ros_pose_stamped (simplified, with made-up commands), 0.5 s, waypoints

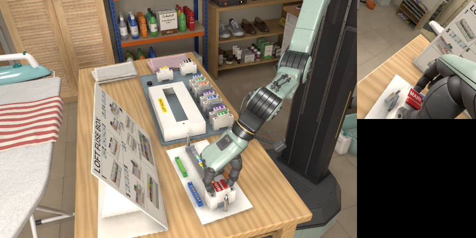R 777 212 76, -1 -3 -100, 96 -28 0, 22, tips 22 27 148, 23 84 150, 8 54 76, -13 52 68. Base. Camera 1196 627 735, -46 -66 -59, -80 60 -5
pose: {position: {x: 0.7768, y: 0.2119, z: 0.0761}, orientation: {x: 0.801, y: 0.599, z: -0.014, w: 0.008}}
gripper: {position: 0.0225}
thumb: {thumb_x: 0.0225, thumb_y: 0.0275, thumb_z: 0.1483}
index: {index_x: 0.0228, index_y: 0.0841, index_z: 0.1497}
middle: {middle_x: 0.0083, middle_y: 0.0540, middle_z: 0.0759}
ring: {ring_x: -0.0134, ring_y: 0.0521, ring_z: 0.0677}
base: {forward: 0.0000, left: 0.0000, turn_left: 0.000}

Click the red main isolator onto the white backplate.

pose: {position: {x: 0.7764, y: 0.2120, z: 0.0780}, orientation: {x: 0.801, y: 0.599, z: -0.012, w: 0.008}}
gripper: {position: 0.0238}
thumb: {thumb_x: 0.0223, thumb_y: 0.0261, thumb_z: 0.1483}
index: {index_x: 0.0226, index_y: 0.0845, index_z: 0.1502}
middle: {middle_x: 0.0083, middle_y: 0.0532, middle_z: 0.0763}
ring: {ring_x: -0.0133, ring_y: 0.0522, ring_z: 0.0677}
base: {forward: -0.0001, left: 0.0000, turn_left: 0.000}
